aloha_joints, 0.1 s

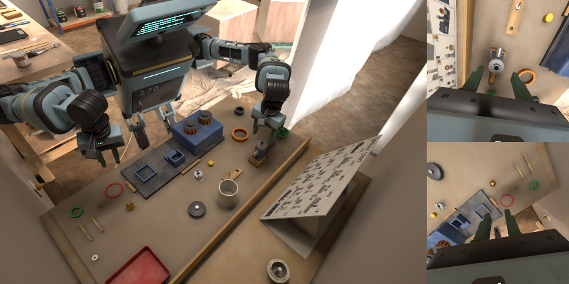R joints 146 57 -98 98 -73 104 -126, 490 -343 233, 0 -1 -100, -22 -98 1, 30. L joints 131 22 -92 62 99 -98 -38, 629 177 177, 1 0 -100, -98 -21 -1, 60. Torso joints 394. Base. Camera 1027 -373 835, -53 42 -74, 57 82 5
[2.281, 0.391, -1.598, 1.089, 1.721, -1.712, -0.657, 0.55, 2.553, 1.000, -1.708, 1.704, -1.273, 1.815, -2.200, 0.27, 0.394, 0.000, 0.000, 0.000]

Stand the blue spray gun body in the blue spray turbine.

[2.268, 0.399, -1.600, 1.097, 1.713, -1.700, -0.658, 0.55, 2.554, 0.999, -1.709, 1.705, -1.273, 1.815, -2.198, 0.27, 0.394, 0.000, 0.000, 0.000]
